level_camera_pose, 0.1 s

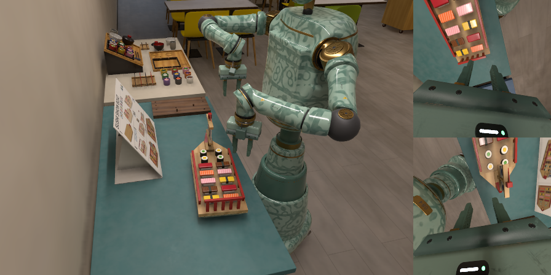R 115 601 1211, 0 100 0, -99 0 -13, 45. L 133 655 863, 0 100 -1, 93 -1 -37, 39. Base. Camera 1713, 1 57 82, 100 -1 0
R529650553500600500401500487045 L533664466500600499593499463039 B500500500

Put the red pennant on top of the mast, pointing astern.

R535654554501600501401501487045
